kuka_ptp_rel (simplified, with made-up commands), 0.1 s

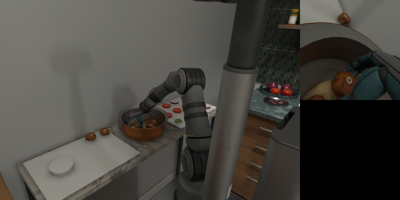R joints 36 28 10 99 44 43 -93, 515 -126 26, 1 0 -100, 82 57 1, 55, tips 13 4 105, 18 72 106, 3 71 105. Torso joints 452. Base. Camera -183 494 586, 63 -67 -40, -72 -70 2

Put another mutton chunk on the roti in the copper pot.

PTP_REL {A1 -0.12, A2 -0.40, A3 -0.13, A4 -0.22, A5 -0.27, A6 0.46, A7 0.54}
GRIP(53.6)
